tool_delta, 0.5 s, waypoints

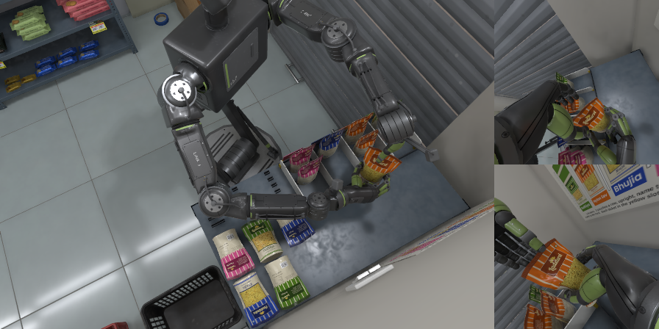R 344 1005 393, 46 24 86, 88 1 -48, 61, tips 15 10 124, 24 86 125, 6 84 125, -10 40 65, -22 39 59. L 359 909 414, -13 98 -14, -68 -19 -71, 61, tips 14 -9 124, 21 -85 125, 4 -85 125, -13 -86 121, -27 -88 110. Base. Camera 1170, -4 92 39, 100 4 0

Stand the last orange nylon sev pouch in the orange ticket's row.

R500500501500500500497t500501500i500500500m500499500l500500500 L501504548500500500501t500500500i500500500m500500500r500500500l500500500 B500500500
